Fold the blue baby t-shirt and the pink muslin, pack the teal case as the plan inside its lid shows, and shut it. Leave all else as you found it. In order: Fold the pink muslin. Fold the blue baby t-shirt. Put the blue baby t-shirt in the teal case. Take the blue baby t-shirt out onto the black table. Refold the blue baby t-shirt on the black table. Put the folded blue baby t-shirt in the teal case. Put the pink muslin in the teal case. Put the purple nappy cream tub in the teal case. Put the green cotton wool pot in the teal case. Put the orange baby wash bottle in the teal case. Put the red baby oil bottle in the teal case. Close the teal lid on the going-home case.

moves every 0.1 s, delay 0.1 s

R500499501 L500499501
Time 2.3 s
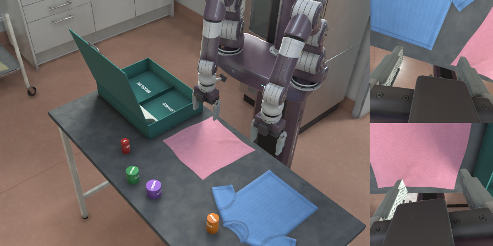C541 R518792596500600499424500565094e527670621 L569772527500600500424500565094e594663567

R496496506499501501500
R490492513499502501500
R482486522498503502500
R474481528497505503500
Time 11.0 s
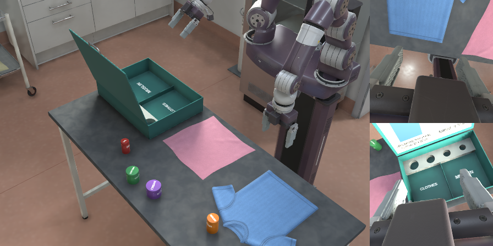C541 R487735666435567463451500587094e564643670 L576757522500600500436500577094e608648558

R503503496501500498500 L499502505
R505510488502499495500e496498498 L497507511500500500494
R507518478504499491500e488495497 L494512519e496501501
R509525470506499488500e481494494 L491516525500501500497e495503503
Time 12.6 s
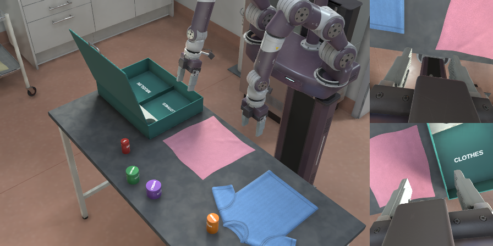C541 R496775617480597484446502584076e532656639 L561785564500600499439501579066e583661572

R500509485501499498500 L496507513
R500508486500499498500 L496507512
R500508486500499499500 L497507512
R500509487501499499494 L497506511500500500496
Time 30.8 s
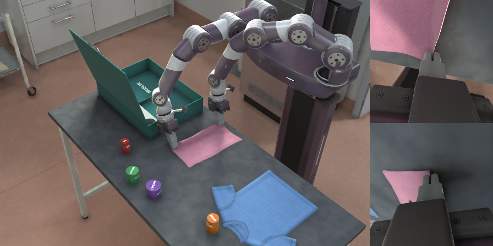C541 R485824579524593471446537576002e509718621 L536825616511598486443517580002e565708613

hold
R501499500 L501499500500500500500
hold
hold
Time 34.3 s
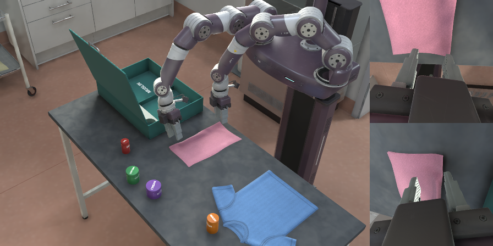C541 R487812583521595477428531562043e510702620 L538813607506599491463511592044e570696606

R512493505501483506500 L509493473503517501500
R512493505501483506500 L509493474503517501504
R512493505501483507500 L509493474504517501500
R512493504501483507504 L509493474504517501500
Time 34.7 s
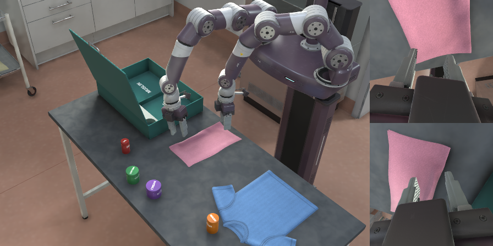C541 R492810585516597482412522542046e513696618 L541811597502600495487505599048e571690597

R512494504501483507500 L508494475503517501500
R511494505501483506500 L507496477503517501500
R512496507501483505500 L502497481502518501500
R512499508501483504500 L497499485501518501500
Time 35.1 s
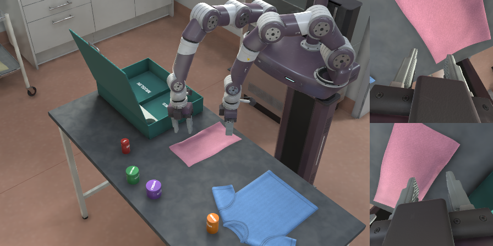C541 R496808587511599487403513518050e517691616 L544809587500600500512500599048e573687588

R513501508502482504500 L492500488500518500500
R513501508502482503500 L490501490499518500500
R513502508502482503500 L489502491499518500500
R513502509502482503500 L489502491500518500500
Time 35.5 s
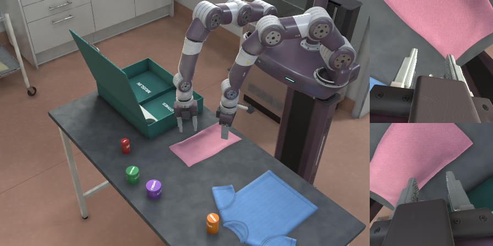C541 R501809590509599492401508492050e519689614 L539810582500600500538500592048e571690585

R512502509502483504500 L489502491500518500500
R513502509502483504500 L489501491500518501500
R513502509502482503500 L489502491500518501500
R513501509502482503500 L489501491500518501500
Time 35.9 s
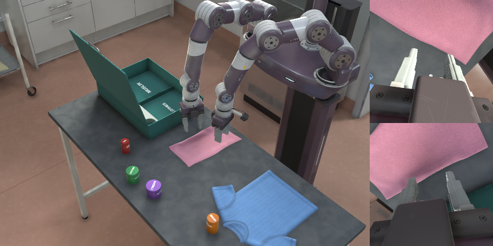C541 R506810594505600496406503467050e521687613 L534811578500600501561500579048e569693583

R513501509502482503500 L489502491499518500500
R512502508502483503500 L489502492499518500500
R510502506501487503500 L492501493500514500500
R508501505501491502500 L495500495500510501500
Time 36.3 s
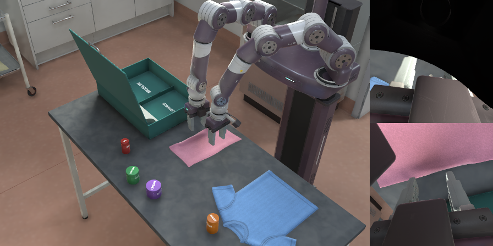C541 R511811597501600499416500446050e523687611 L530812575501600500579499561048e567696581

R504499502501495501500
R502499501 L500500500
L501500500500500500500
L501499500
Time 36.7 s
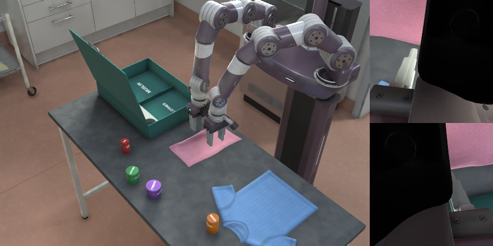C541 R511811598500600500419500442050e524687610 L529812574500600500582500558048e567696580

hold
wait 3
R500499501
hold
hold
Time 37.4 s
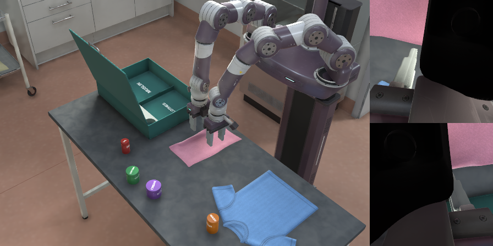C541 R511811598500600500418500442050e524687611 L529812574500600500582500558048e567696580

hold
R501503500 L501504501
R500508500 L501508502
R499513499 L502513503
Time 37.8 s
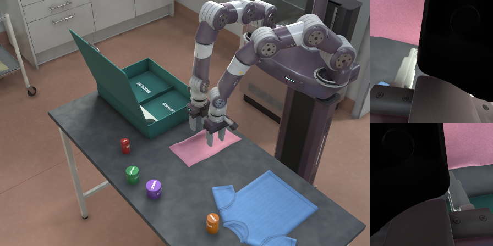C541 R511813598500600500418500442050e523688610 L529814575500600500582500558048e567698580

R498516498 L502515503
R497517498 L502517503
R497517499 L502518503
R499517499 L501518503
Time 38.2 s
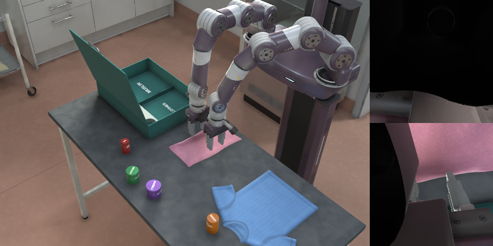C541 R509821597500600500418500442050e521696609 L529822576500600500582500558048e566704581

R500516500 L502517502
R500513500 L501513501
R500508500 L501509501
R501504500
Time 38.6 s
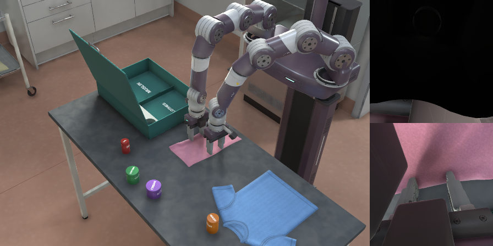C541 R509826597500600500418500442050e521701608 L529828576500600500582500558048e565710581

hold
L501500500
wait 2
R501501500 L501501500
hold
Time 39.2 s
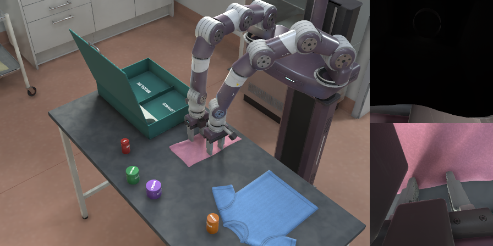C541 R509827597500600500418500442050e521701608 L529828576500600500582500558048e565710581

hold
R501502500
L501502500
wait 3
R501502500500500500492 L501501500500500500492
hold
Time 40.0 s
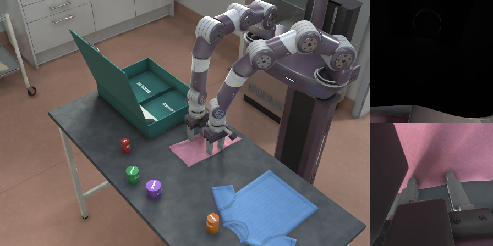C541 R509827597500600500418499442050e520702608 L529828576500600500582500558048e565710581

hold
hold
R502502501501500500493 L501502500500500500493
hold
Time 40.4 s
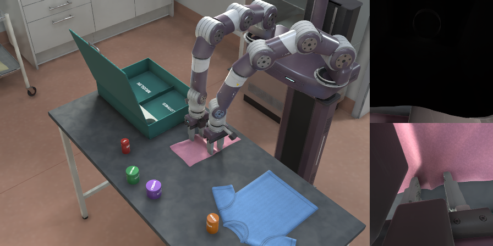C541 R509827597500600500418499442035e521702608 L529828576500600500582500558033e565710581

hold
hold
R502502501500500499493 L501501500500500500493
hold
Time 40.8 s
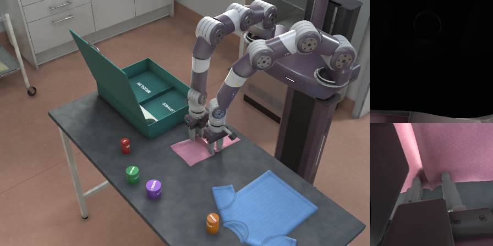C541 R509827597499600500418499442028e521702608 L529828576500600500582500558027e565710581

hold
hold
R501502501500500500492 L502502500500500500493
hold
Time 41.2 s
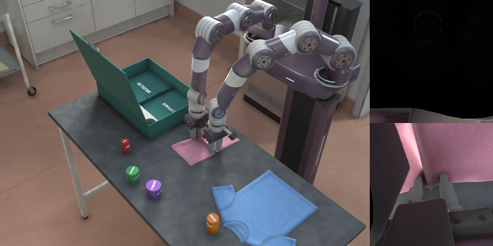C541 R509827597500600500418500442021e520702609 L529828576500600500582500558020e565710581

hold
hold
R501502501501500500493 L502502500500500500493
hold
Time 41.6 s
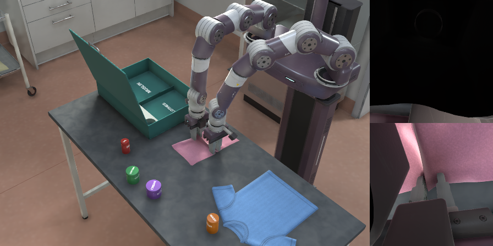C541 R509827597500600499418499442015e520702609 L529828576500600500581500558014e565710581

hold
hold
R502502501500500500492 L501502500500500500494
hold
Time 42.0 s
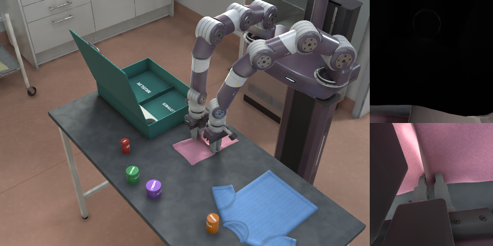C541 R509827597500600500418499442010e521701608 L529828576500600500581500558010e565710581

R501502501
hold
R501502500501500500495 L502502500499500500495
L502502500499500500495
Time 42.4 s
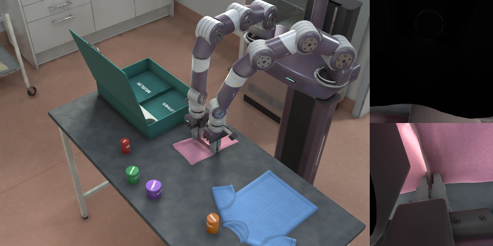C541 R509826597499600500418499442007e521701608 L529828576500600500581500558003e565710581

hold
hold
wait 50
R500497500 L501496499
R499490499 L500489498
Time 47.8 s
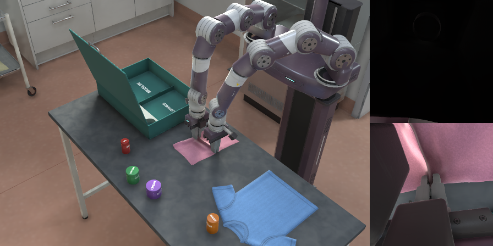C541 R509826597499600500418500442005e521701608 L529828576499600500581501558003e565710581

R498482498 L498480497
R497475497 L498474497
R495473496 L497473495
R493475494499500500490 L494475493
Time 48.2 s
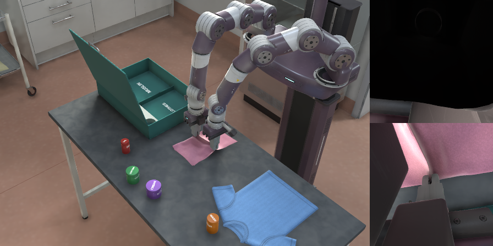C541 R507818596499600500418499442003e522693610 L528819575499600500582501558003e566702581

R490477491 L491476491500500500500
R488478490 L488477490499500501500
R487477490500500501500 L488478490
R488477490499500502500 L488478490499500501500
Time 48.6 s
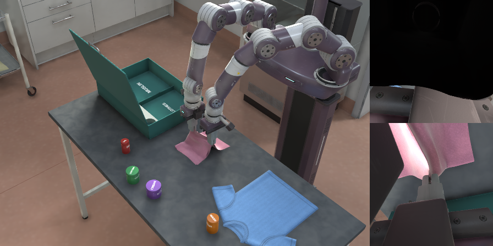C541 R503809592499600499418499442003e523686612 L523810571499600499582502558003e567696579

R488478490 L489477489
R488478489 L489477489499500501500
R488478489500500501500 L488477489
R488478490499500501500 L488478490499500501500
